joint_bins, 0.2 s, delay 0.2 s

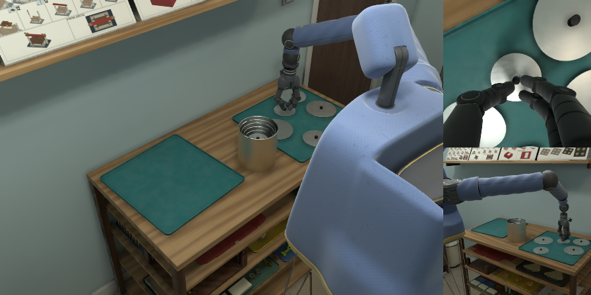R joints 99 47 -124 77 -65 12 -128, 858 -508 883, 0 0 -100, -36 -93 0, 7, tips 0 -16 177, 15 14 178, -15 14 178. Torso joints 767. Base. Camera -423 816 2081, 63 -46 -63, -59 -81 -1

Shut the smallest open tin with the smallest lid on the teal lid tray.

128 129 129 128 129 129 127 0 128 130 128 128 126 128 128 126 128 128 128 128 128
